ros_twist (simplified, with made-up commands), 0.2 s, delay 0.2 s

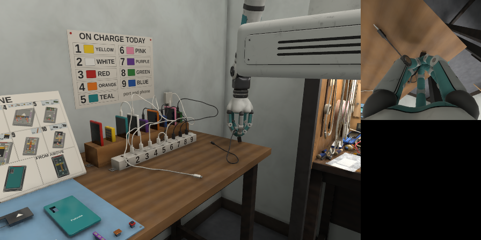R 434 -318 70, 0 0 -100, -96 29 0, 1, tips 0 -6 144, 9 -3 146, 5 8 145, -6 9 146, -10 -1 146. Base. Camera -31 560 354, 65 -72 -23, -74 -67 -1

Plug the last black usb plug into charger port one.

twist: {linear: {x: 0.000, y: 0.000, z: 0.000}, angular: {x: 0.00, y: 0.00, z: 0.00}}
gripper: {position: 0.000}
thumb: {thumb_x: 0.000, thumb_y: 0.000, thumb_z: 0.000}
index: {index_x: 0.000, index_y: 0.000, index_z: 0.000}
middle: {middle_x: -0.001, middle_y: -0.003, middle_z: -0.005}
ring: {ring_x: 0.000, ring_y: 0.000, ring_z: 0.000}
little: {little_x: 0.000, little_y: 0.000, little_z: 0.000}
cmd_vel: {linear: {x: 0.000, y: 0.000}, angular: {z: 0.00}}
